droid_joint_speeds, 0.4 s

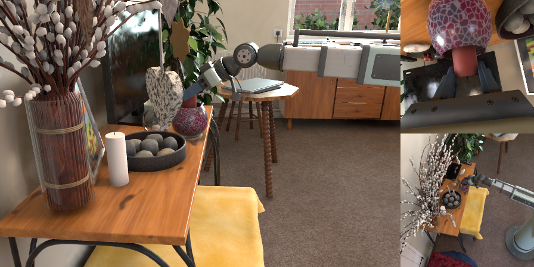R joints 14 92 75 75 0 -37 0, 854 -205 141, 80 -21 -57, 25 97 0, 43. Camera 723 825 377, 9 -94 -34, -100 -9 -1

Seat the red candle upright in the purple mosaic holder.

[0.00, -0.06, 0.000, 0.000, 0.00, 0.06, 0.00, 0.68]
